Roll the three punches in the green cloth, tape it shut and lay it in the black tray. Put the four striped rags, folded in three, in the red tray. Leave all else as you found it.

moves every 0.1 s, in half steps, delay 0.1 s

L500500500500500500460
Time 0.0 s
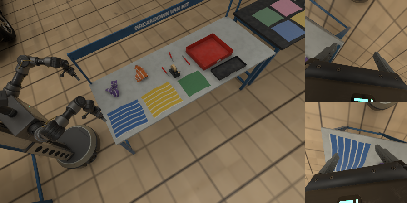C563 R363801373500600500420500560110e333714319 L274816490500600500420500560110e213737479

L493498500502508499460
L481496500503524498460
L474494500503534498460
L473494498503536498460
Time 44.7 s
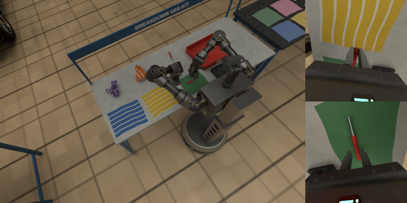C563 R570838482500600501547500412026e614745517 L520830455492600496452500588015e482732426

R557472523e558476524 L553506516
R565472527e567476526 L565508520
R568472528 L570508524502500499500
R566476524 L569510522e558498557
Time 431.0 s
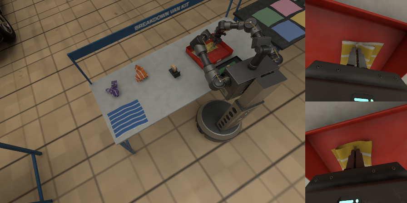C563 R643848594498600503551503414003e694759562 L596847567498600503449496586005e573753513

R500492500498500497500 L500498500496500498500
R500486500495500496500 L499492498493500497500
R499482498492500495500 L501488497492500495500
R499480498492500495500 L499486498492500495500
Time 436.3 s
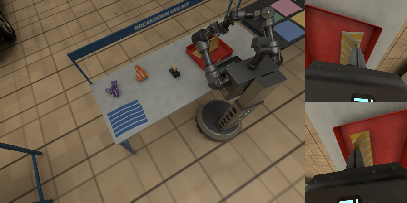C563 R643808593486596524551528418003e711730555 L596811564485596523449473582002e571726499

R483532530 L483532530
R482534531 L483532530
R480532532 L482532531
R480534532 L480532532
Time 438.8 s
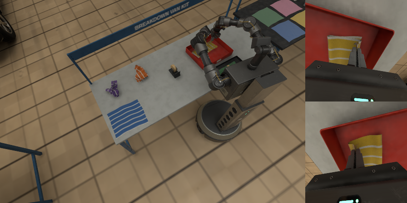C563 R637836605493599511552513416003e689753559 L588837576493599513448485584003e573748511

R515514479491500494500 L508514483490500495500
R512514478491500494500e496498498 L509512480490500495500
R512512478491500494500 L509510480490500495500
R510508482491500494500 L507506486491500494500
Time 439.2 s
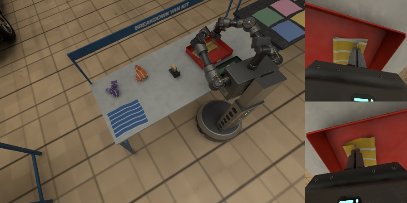C563 R640839600497600504553505415003e690754559 L590840572497600506448494585003e574750512

R509506487 L505504490492500495500
R505504492496500498500 L503502493
hold
hold
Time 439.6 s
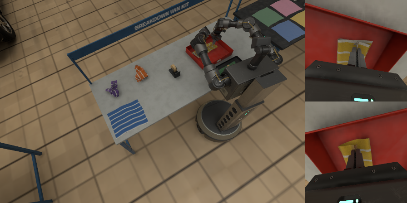C563 R641841597500600500553500415003e689754559 L592841570500600500447500585003e574751513

hold
hold
hold
R502502499499500498500 L501502497496498498500
R502506496495500496500 L501506494495498496500
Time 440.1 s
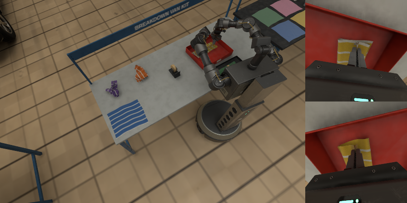C563 R641841597500600499553500415003e688754559 L592841570500600500447500585003e574751513

R504512495491500494500 L502512492491500494500
R504516495490500492500 L500514493488500493500
R503516498491500494500 L501514494490500495500
R502514499494500494500 L501514497491500497500
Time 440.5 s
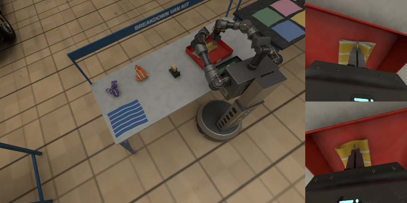C563 R642844596504600493553492415003e684757557 L592844569505600494447508584003e575753514

R502514499494500494500 L500512500493500497500
R501512502495500496500 L498512501493500497500
R498510504496500498500 L497510502
R498508504 L499508503496500498500
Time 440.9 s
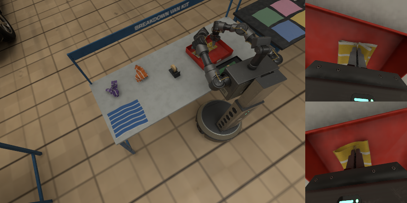C563 R642846596507599489552487416003e677762555 L592846569507599489447513584003e578757516

R501506502499500498500 L498506501
hold
R500500500
hold
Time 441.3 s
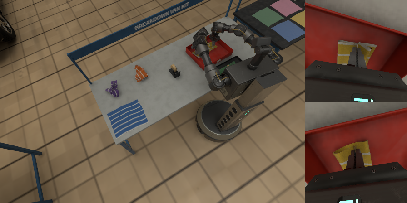C563 R642847597507599488552486416003e675764554 L592846569508599488447514584003e579758516

L500500500
hold
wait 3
L500500500
hold
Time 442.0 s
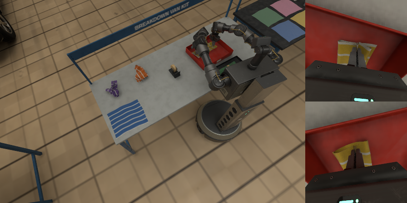C563 R642847597507599488552486416003e675764554 L592846569508599488447514584003e579758516

hold
hold
R501500502500500500529 L500500500500500500530
hold
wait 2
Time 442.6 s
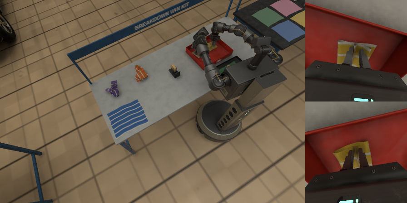C563 R642847597507599488552486416024e675764554 L592846569508599488447514584026e579758516

hold
hold
L500500500
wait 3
R499496498 L502500499501500502500
R496490498504500502500 L503498498504500502500
R496484498507500503500 L503490498505500504500
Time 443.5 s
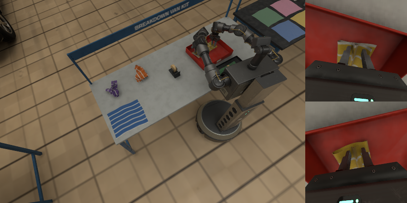C563 R642847597507599488552486416032e675764554 L592846569508599488447514584033e579758516

R496478498508500505500 L505482497508500505500
R495476496508500505500 L507480500509500506500
R495476496508500505500 L506482498509502506500
R496486498 L504488500
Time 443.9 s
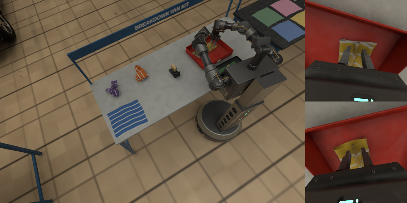C563 R641843596505600494553492415032e680758556 L593843569504600493447508584033e577754515

R497494499501500502500
hold
hold
R496502498502500503468 L507498503503498501468
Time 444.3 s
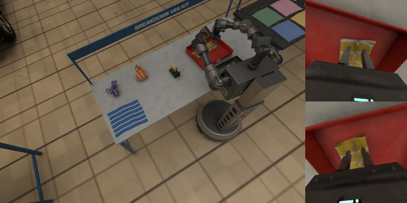C563 R640841596503600496553495415032e682757556 L594842569502600495447505585033e576752514

R491504494505500504500 L512498504506498501500
R491504494505502504500 L513498506507500503500
R492506495505500504500 L509500503505500504500
R498510497504500502500 L504504502504500502500
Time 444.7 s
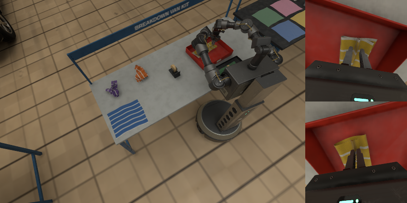C563 R639842595501600498553498415000e685756557 L595842570501600498447502585014e576752514

R501512497 L502510499
R502514499 L501516497
R501514497 L501518497
R502512496 L502514496
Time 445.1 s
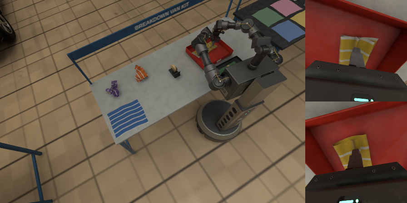C563 R638844595500600500553500415000e687757558 L596844570500600500447500585000e576753514

R502512496 L502512496
R502512496 L504512495
R503512493 L503512493
R502508496 L501514494
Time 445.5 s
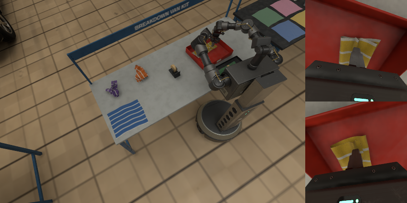C563 R639847594500600500553500415000e687759559 L597846569500600500447500585000e575755514

R501506497 L501508497
hold
hold
hold
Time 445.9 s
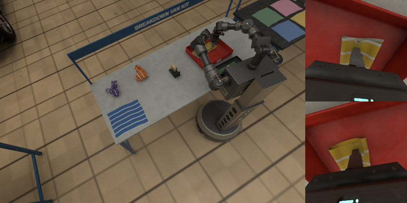C563 R639848593500600500553500415000e688759560 L597848569500600500447500585000e574756514

hold
R500490500500502500500 L499490498500504500500
R502478499501504502500 L499480498498506501500
R502464499 L500466496
R504454500500500500500 L503456493501500502500
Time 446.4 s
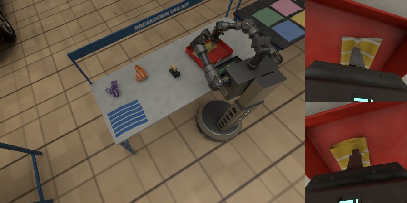C563 R639846593500600500551500414000e689758560 L597846568500600500449500586000e575754514

R504450500500498500500 L503448493501496502500
R504448500500496500500 L502448492500494500500
R507448503500494500500 L508446490500494500500
R509448506500492500500 L513448487500492500500e504462488
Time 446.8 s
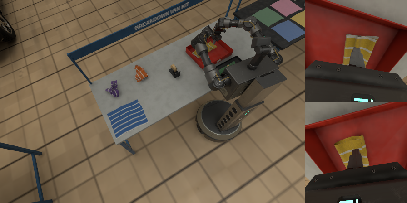C563 R640836593499600500552501415000e690752559 L597836567500600500447500585000e574748512

R514446507500488500500 L518448488500490500500e509462487
R518446510499486498500 L523446488499488498500e511464488
R520446513499486498500 L529446486499486498500
R521444518500484500500 L531444485500482500500e520460487
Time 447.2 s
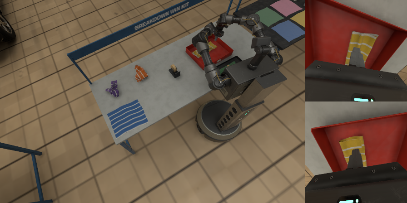C563 R643825595500600500559500419000e692744557 L601825565500600500441500581000e575740509

R524444518500480500500 L537444483500480500500e526454485
R526444519500480500500 L540444484498480501500
R521454515500484500500 L536454486500484500500
R515468512500488500500 L527468490500488500500e518478491
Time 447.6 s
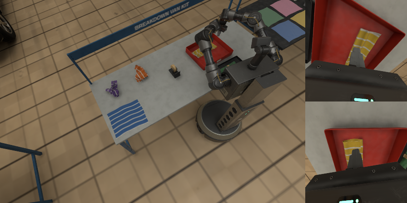C563 R647813599499600500569500428000e692737554 L608813561500600500431500572000e580731506

R505482508500492500500 L513482494e513482491
hold
hold
hold
